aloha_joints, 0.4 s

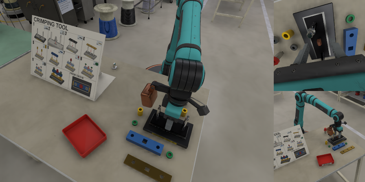R joints -16 11 91 0 78 103, 738 191 65, 0 1 -100, 100 5 0, 60. Base. Camera 1091 219 564, -61 -31 -73, -48 88 3
[-0.273, 0.185, 1.584, 0.008, 1.369, 1.793, 0.54, 0.000, 0.000, 0.000]

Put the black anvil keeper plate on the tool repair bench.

[-0.273, 0.190, 1.627, 0.007, 1.319, 1.793, 0.55, 0.000, 0.000, 0.000]
